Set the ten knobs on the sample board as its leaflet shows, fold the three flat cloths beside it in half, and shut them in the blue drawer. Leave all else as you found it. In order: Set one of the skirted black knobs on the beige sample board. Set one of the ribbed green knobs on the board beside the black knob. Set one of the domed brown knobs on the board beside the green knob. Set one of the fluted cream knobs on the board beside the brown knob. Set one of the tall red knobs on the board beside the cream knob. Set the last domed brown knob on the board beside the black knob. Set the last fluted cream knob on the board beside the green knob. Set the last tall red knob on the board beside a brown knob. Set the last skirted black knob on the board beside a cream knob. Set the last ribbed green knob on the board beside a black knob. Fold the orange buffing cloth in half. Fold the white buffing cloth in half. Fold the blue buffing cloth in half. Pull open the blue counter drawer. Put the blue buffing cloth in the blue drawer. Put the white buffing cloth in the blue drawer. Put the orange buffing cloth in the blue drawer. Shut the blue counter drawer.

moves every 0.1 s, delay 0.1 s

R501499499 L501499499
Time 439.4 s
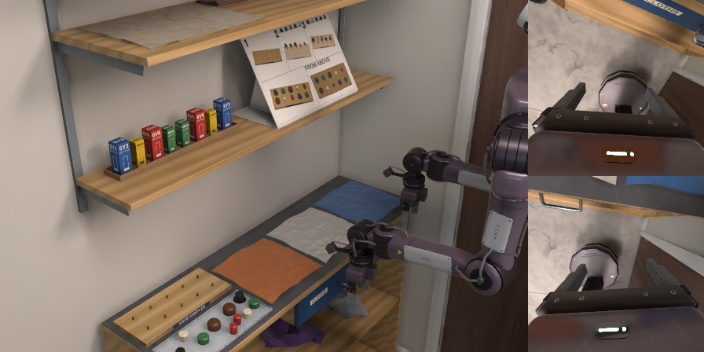C527 R616765689500600500545500589110e690712637 L565781608500600500545500589110e630712546

hold
Re495500499
hold
Re491501498
hold
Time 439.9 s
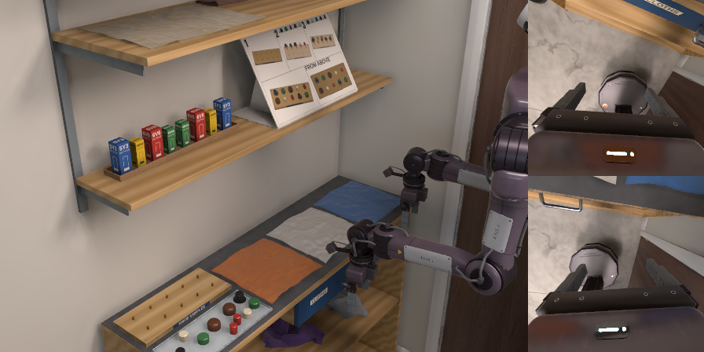C527 R616765689500600500545500589110e690711637 L565781608500600500545500589110e630712546

Re489500499
Re487500500
Re487500500
R500499499 L500498499500500500497
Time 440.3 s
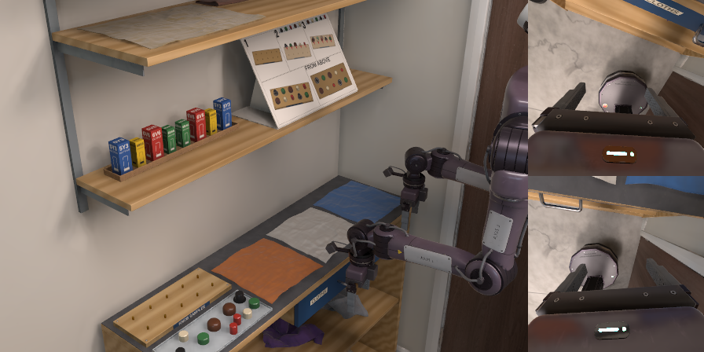C527 R616765689500600500545500589110e684712636 L565781608500600500545500589110e630712546

R501497499 L499494496
R501495498 L499488492500500500490
R501496498 L498478487
L497475485
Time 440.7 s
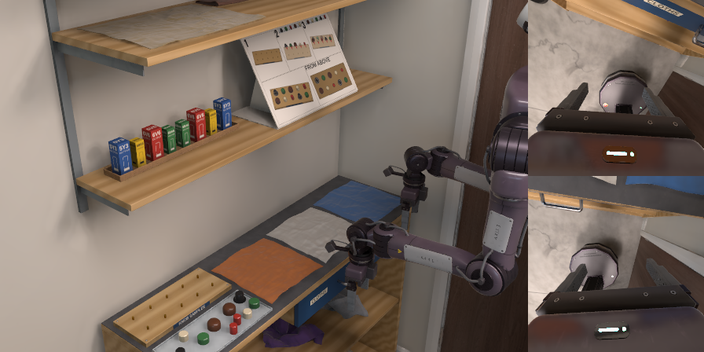C527 R616764689500600500545500589110e683712635 L565778606500600500545500589100e631712545

L498485491
L500496497500500500500
hold
hold
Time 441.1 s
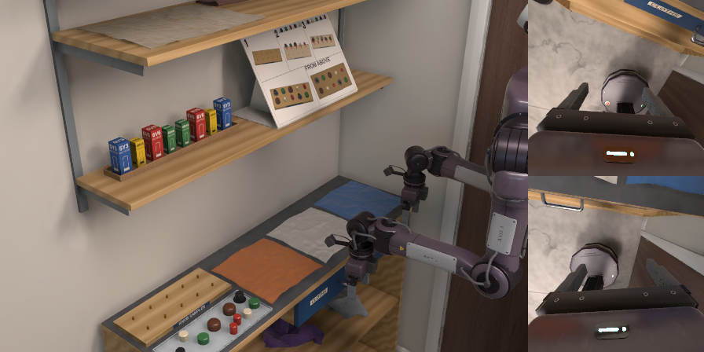C527 R616764689500600500545500589110e683712635 L564771602500600500545500589100e633712543

hold
hold
R502498498 L501499499
L501499499
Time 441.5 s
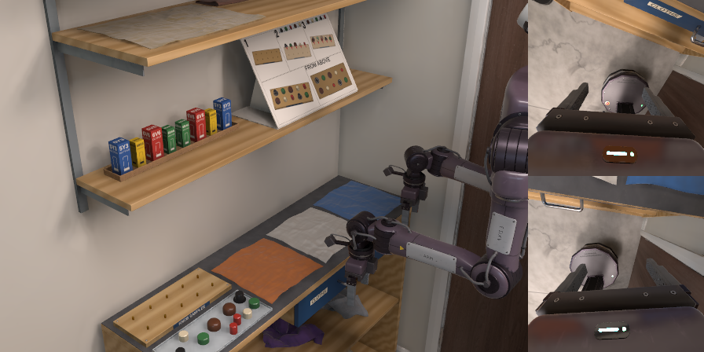C527 R616763689500600500545500589110e683711634 L564771602500600500545500589100e633712543

hold
hold
L500497494500500500495
L500495487500500500483
L499491477
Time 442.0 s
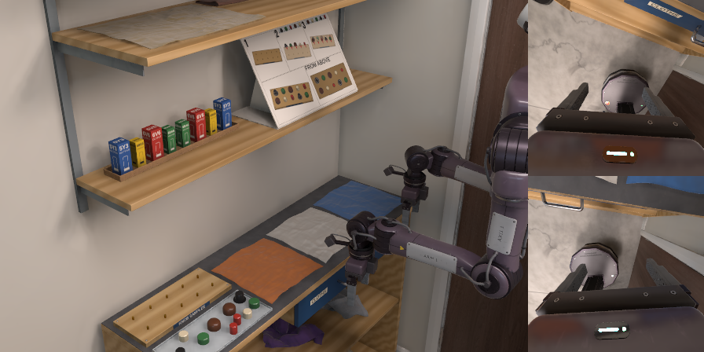C527 R616763689500600500545500589110e683711634 L564771601500600500545500589100e633712543

L499488469500500500470
L498487465
L498488467
L499492480
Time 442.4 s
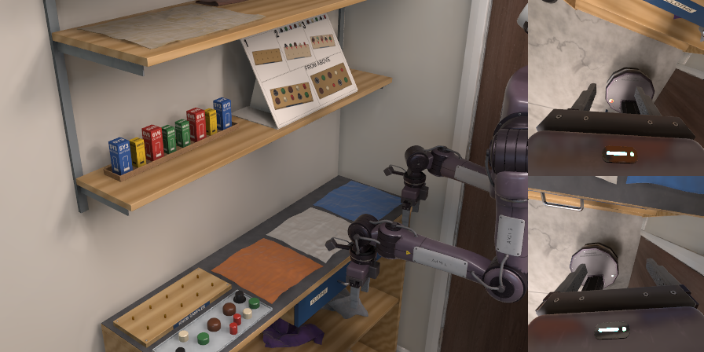C527 R617763689500600500545500589110e683711634 L563765587500600500545500589070e641711539

Le503500503
hold
Le501500506
L501499497500500501496
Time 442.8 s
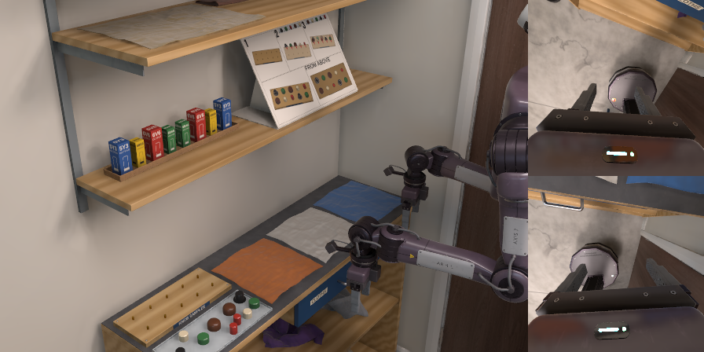C527 R616763689500600500545500589110e683711634 L563764584500600500545500589070e642711540

L501497492
L501496491
L501497495
hold
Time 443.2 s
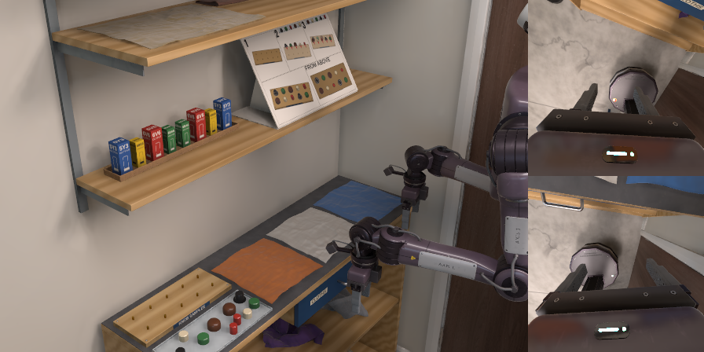C527 R616763689500600500545500589110e683711634 L563763582499600500545500589066e643711540

hold
L500500500
hold
hold
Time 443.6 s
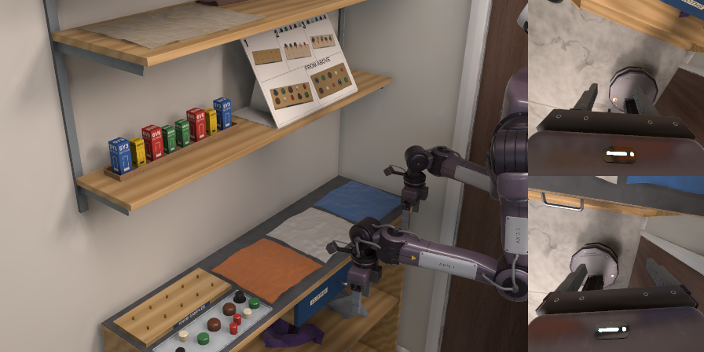C527 R616763689500600500545500589110e683711634 L563763581500600500545500589066e643711540

hold
B503503499
B509509496
B516517492
B523524489
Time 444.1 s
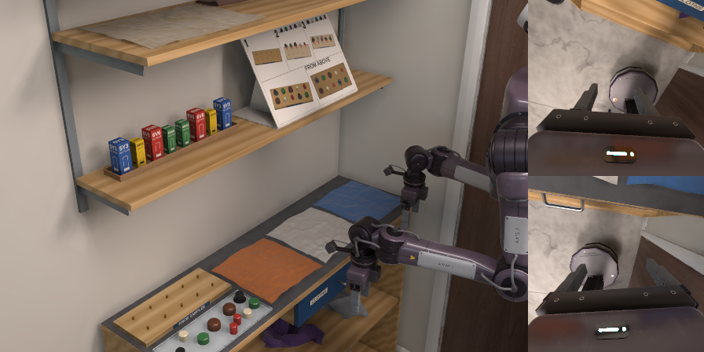C527 R615763688500600500546500589110e679711633 L560763582499600500546501589066e637711539

B529530487
B534535485
B539539482
B542542480
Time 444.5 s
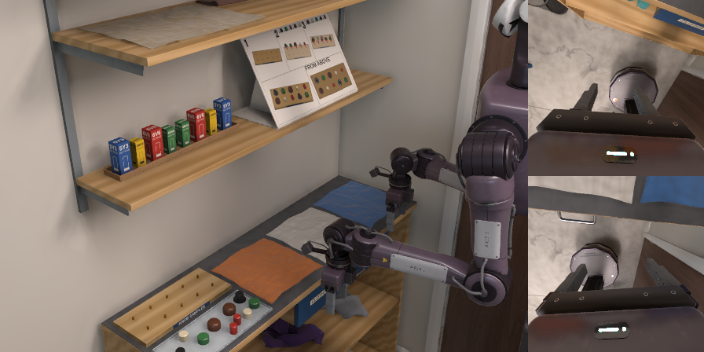C527 R600763684500600500550500587110e661711626 L540763580500600500550500587066e615711534

B545545479
B546547479
B547547479
B546546479
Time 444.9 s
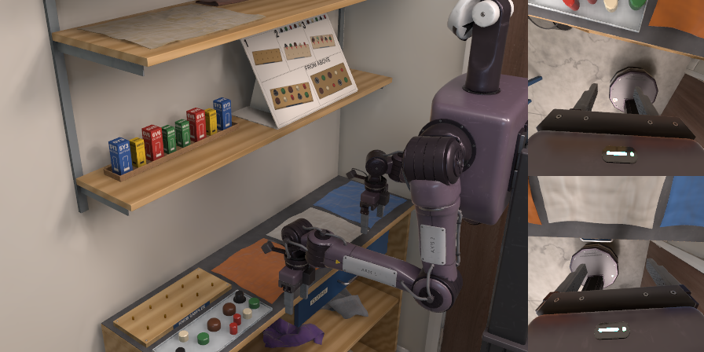C527 R579763680500600500555500583110e636711618 L513763580499600500555500583066e584711529

B544545480
B541543481
B538539483
B533534485
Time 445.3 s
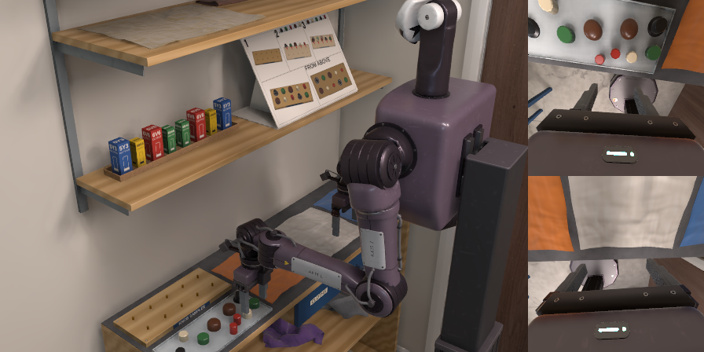C527 R558763677500600500560500580110e612711611 L486763581500600500560500580066e555711526

B528528487
L503499500500500500500 B522522489
B516516492
B508509496
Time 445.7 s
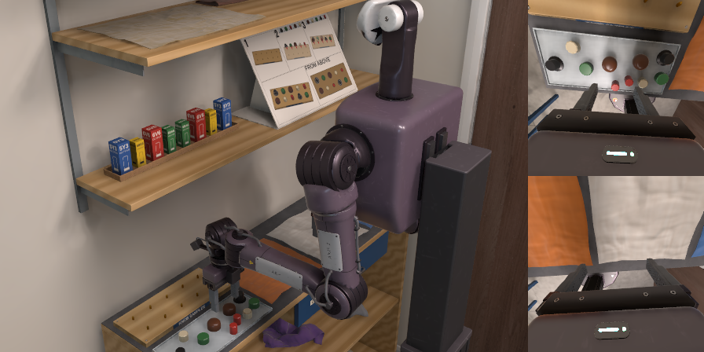C527 R547763676500600500563500577110e601711609 L471763583500600500563500578066e542711526

hold
hold
hold
hold
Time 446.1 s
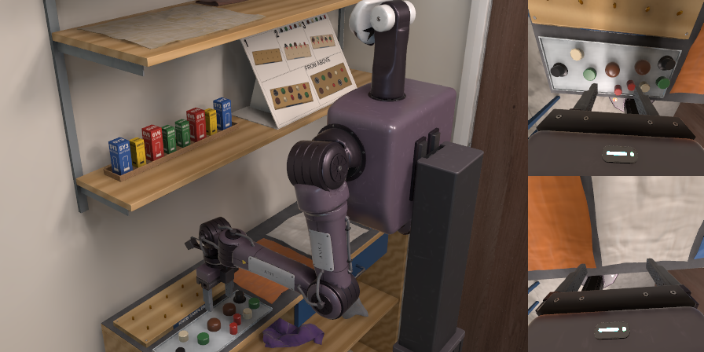C527 R545763676500600500564500577110e598711608 L469763583500600500564500577066e539711525

hold
hold
hold
hold
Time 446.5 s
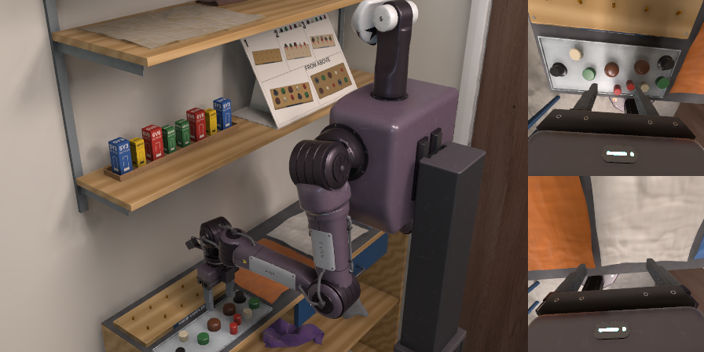C527 R545763677500600500564500577110e598711609 L469763584500600500564500577066e539711526

hold
hold
L497501496
L493503490500500500495
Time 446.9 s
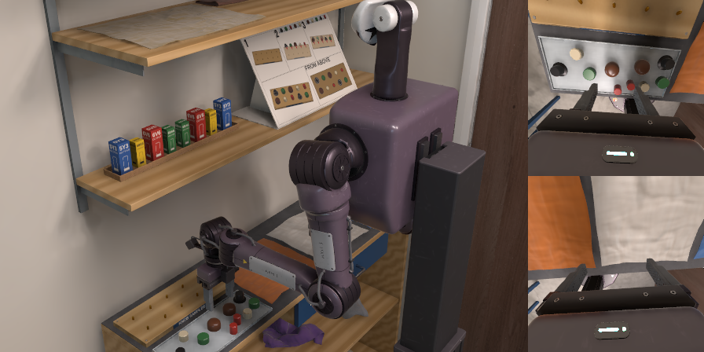C527 R545763676500600500564500577110e598711609 L469763583500600500564500577066e539711526

L487505482
L482506476500500500492
L479507473
L479508472
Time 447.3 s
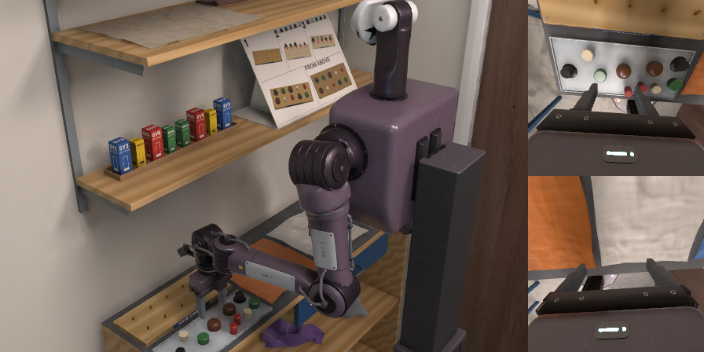C527 R545763676500600500564500577110e598711609 L462766575500600500564500577064e539711527

L479508473500500500496
L479507473500500500493
L478507472
L480507474
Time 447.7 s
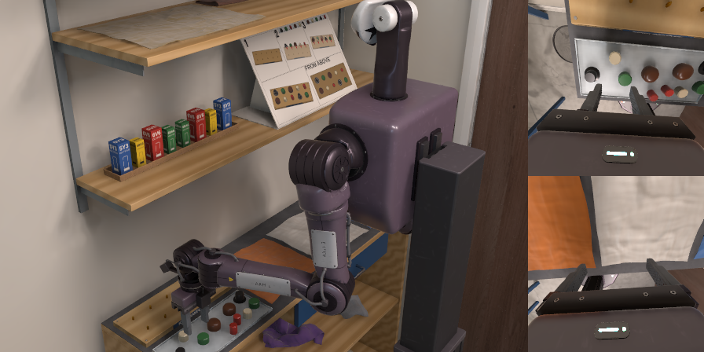C527 R545763676500600500564500577110e598711609 L454769564501600500564499577051e537712530

L485505481
L491503488
L497501494
hold
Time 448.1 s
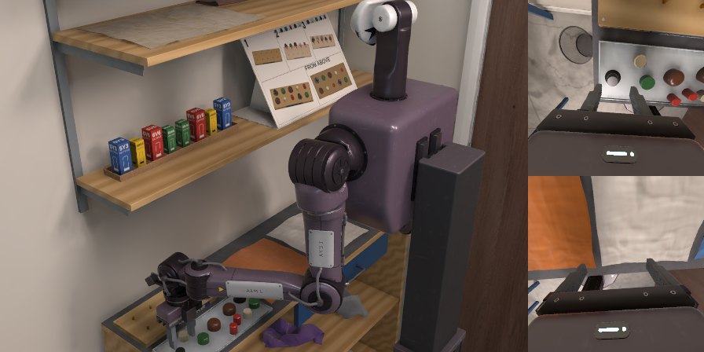C527 R545763676500600500564500577110e598711609 L447772555500600500564499577051e533712531

hold
hold
hold
L500501499500500500497
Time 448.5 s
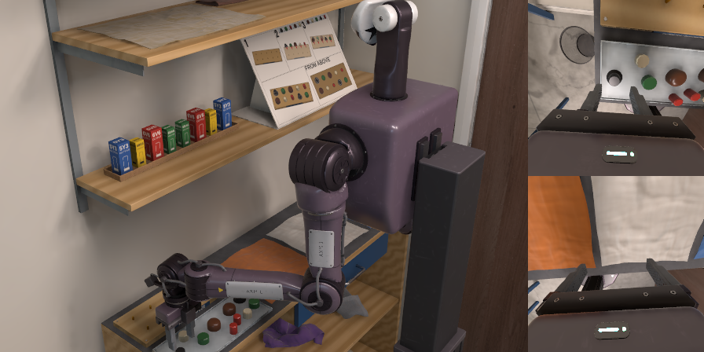C527 R545763676500600500564500577110e598711609 L447772555500600500564500577051e533712530

L500505499500500500492
L500510499
L500515499500500500487
L500517499
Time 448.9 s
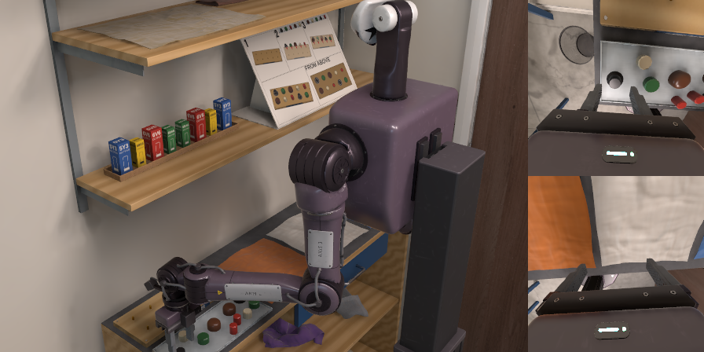C527 R545763676500600500564500577110e598711609 L446776555500600500564500577047e532712530

L500516500500500501496
L500511500
L500506499500500500500
hold
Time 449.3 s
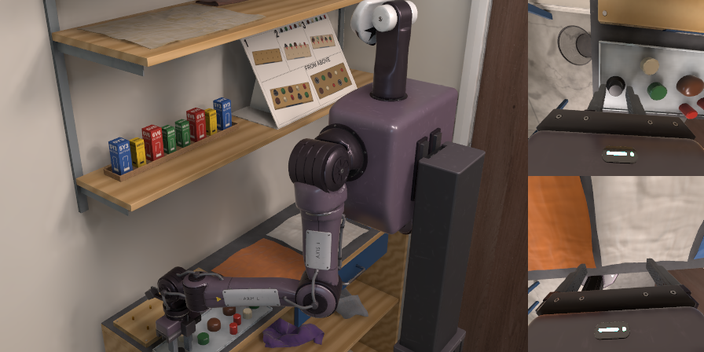C527 R545763676500600500564500577110e598711609 L446782555500600500564500577035e531712528

L501500500
hold
hold
L501499499500500500464
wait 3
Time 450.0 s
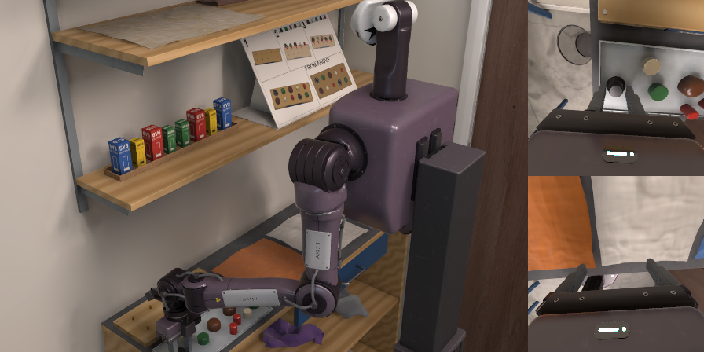C527 R545763676500600500564500577110e598711609 L446782555500600500564500577028e530712528

hold
hold
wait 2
L501497499
L501490500
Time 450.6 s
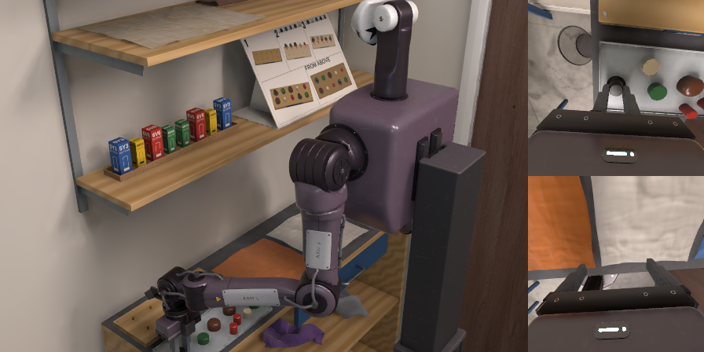C527 R545763676500600500564500577110e598711609 L446781555500600500564500577024e530712528

L498479503
L495472506
L489475511
L483482517
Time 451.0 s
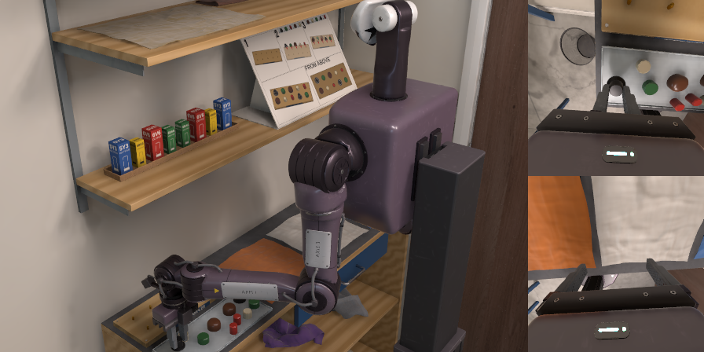C527 R545763676500600500564500577110e598711609 L444773557500600500564500577024e530712530

L477488522
L475492525
L474492526
L476492524
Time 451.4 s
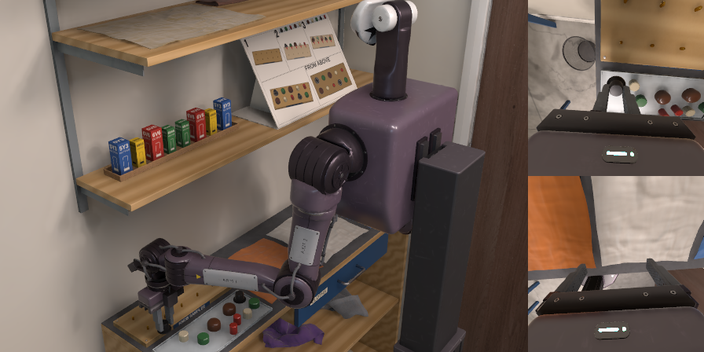C527 R545763676500600500564500577110e598711609 L432767568501600500564500577024e516711536

L482494517
L490496510
L497497504
L500498501
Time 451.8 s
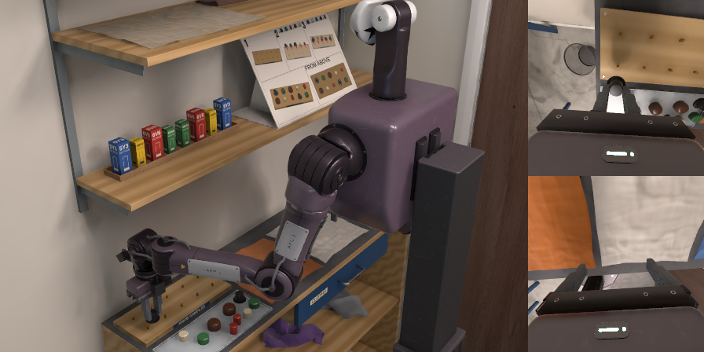C527 R545763676500600500564500577110e598711608 L426766574500600500564500577024e509709539

hold
hold
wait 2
L501499501
hold
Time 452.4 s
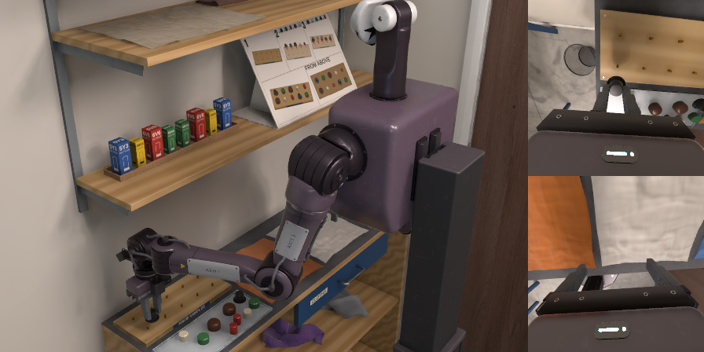C527 R545763676500600500564500577110e598711609 L426766574500600500564500577024e509709539

hold
hold
L497500503
L491501509
L482502517
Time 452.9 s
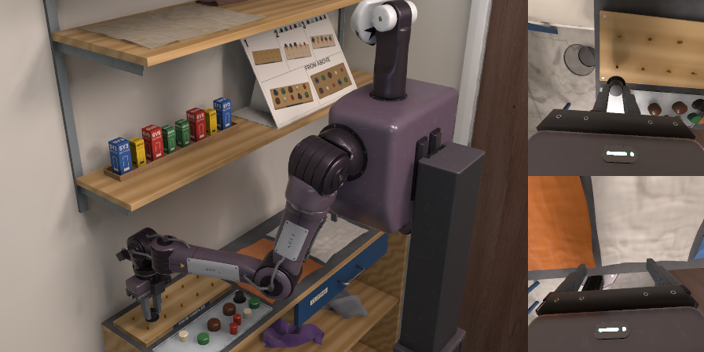C527 R545763676500600500564500577110e598711609 L425766575500600500564500577024e508708539

L474503523
L472508525
L474512522
L483511515
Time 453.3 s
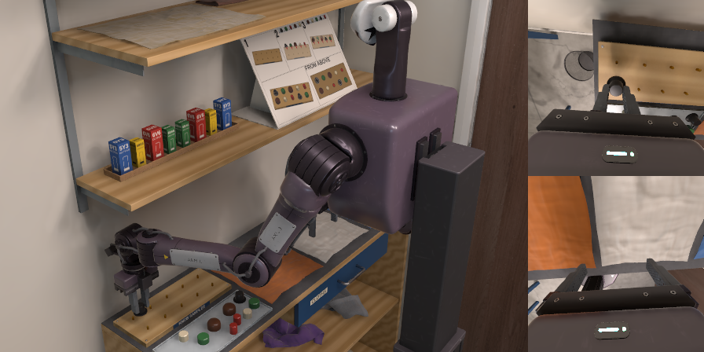C527 R545763676500600500564500577110e598711609 L414769584501600500564500577024e495702545

L491507508
L498503503
hold
hold
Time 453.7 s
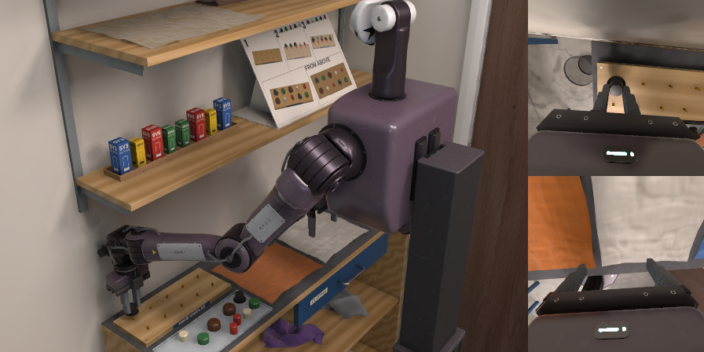C527 R545763676500600500564500577110e599711608 L409773588500600500564500577024e487697548

hold
L501500500
L501501500
L502502498
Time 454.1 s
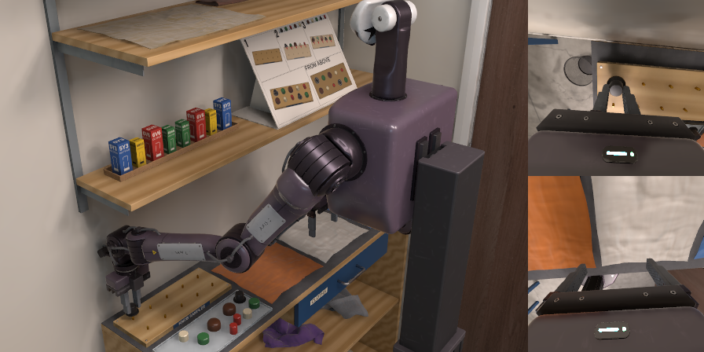C527 R545763676500600500564500577110e599711608 L409773589500600500564500577024e487697548

L502504498
L502505498
L501505499
L501505499
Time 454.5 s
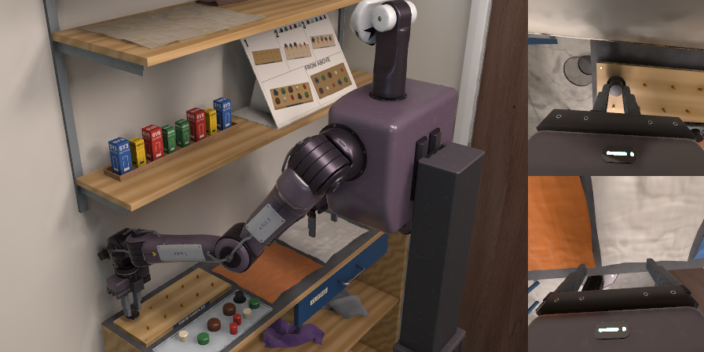C527 R545763676500600500564500577110e599711608 L409775588500600500564500577024e487697548

L501505499
L502504499
hold
L502503500
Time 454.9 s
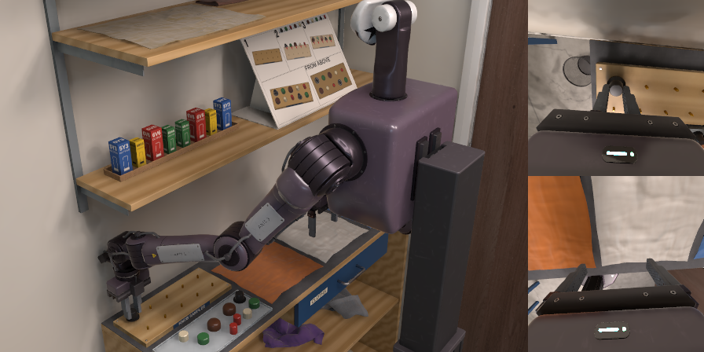C527 R545763676500600500564500577110e599711608 L409777588500600500564500577024e486696549

hold
hold
hold
L501504499
L501506499
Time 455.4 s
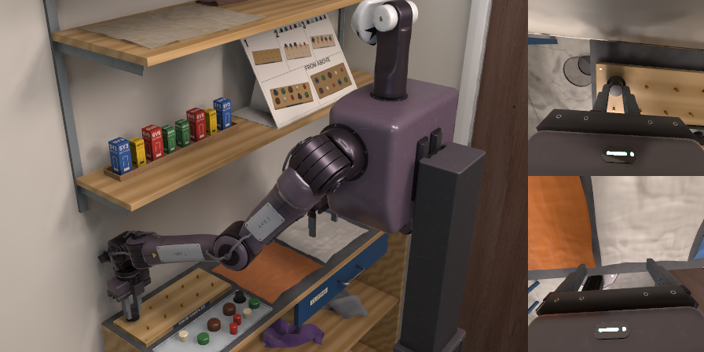C527 R545763676500600500564500577110e598711609 L409777588500600500564500577024e486695549

L502507499
L501508500
L501509500
hold
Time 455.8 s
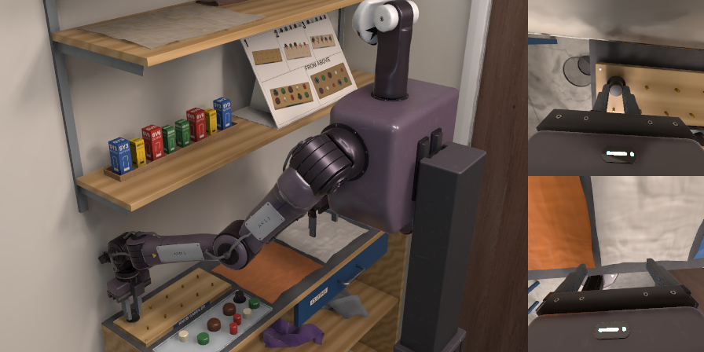C527 R545763676500600500564500577110e598711609 L409778588500600500564500577024e485695549

L501506499
hold
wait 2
L501506500
L502507500
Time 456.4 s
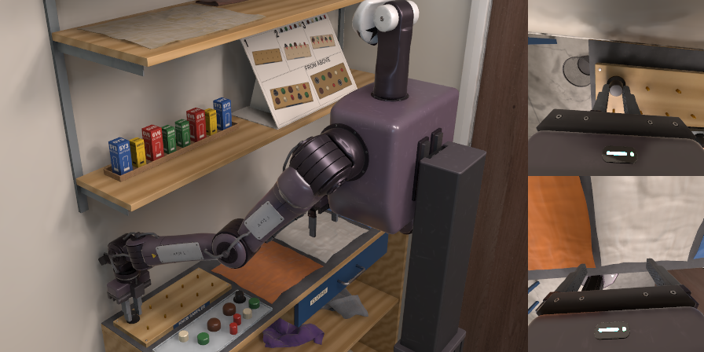C527 R545763676500600500564500577110e598711609 L409779588500600500564500577024e485694549

L501508500
hold
L501509499
hold
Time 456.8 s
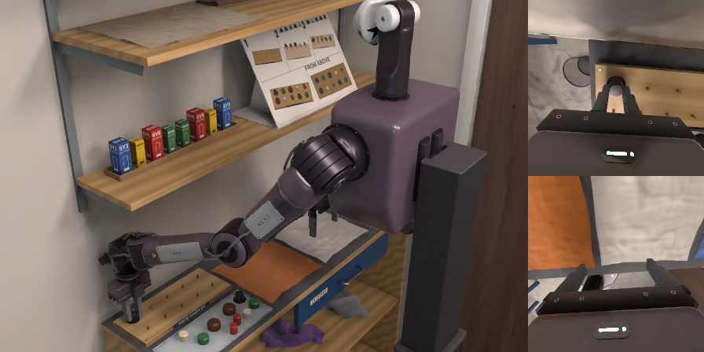C527 R546763676500600500564500577110e598711609 L409779588500600500564500577024e484694549

hold
L501508499
L501506499
L501503499
L502500499
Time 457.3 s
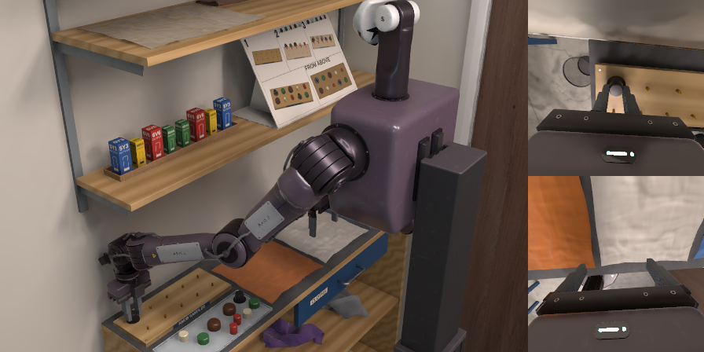C527 R545763677500600500564500577110e598711609 L409779588500600500564500577024e485695549

L502498500
hold
L501497500
hold
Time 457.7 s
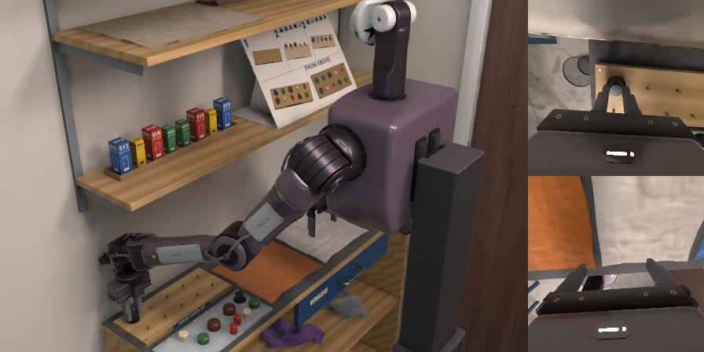C527 R545763676500600500564500577110e598711609 L409779588500600500564500577024e486696549

hold
L501497500501500501516
hold
L501497500500500500500
hold
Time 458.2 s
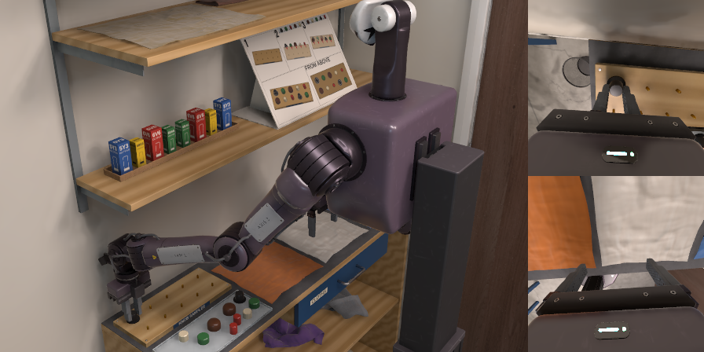C527 R545763676500600500564500577110e598711608 L409779588500600500564500577024e486696548

hold
hold
hold
hold
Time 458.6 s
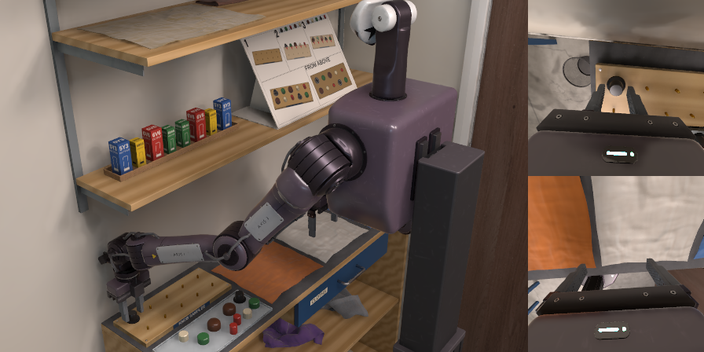C527 R545763676500600500564500577110e598711608 L409778588500600500564500577040e486696549

L502500499
hold
L502499499
L503499499
hold
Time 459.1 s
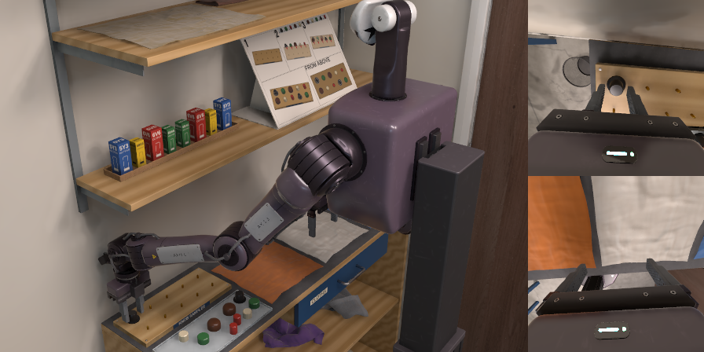C527 R545763676500600500564500577110e598711608 L409778588500600500564500577040e486696548

L502499499
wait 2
L501493500
L502486499
L505478498
